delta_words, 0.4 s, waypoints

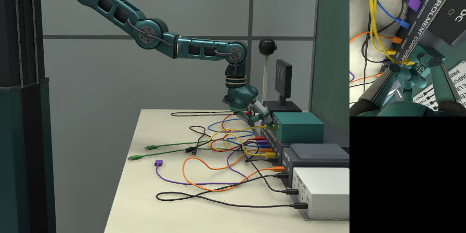R 277 375 1464, 65 76 -2, 76 -65 -1, 22, tips 0 29 104, 12 7 150, -13 8 151. Base. Camera 480, 0 23 97, 100 -1 0

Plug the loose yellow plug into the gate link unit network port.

R right 2 up 1 away 1 tipaway 0 open 3t500501502i505503499m495503499 B500500500
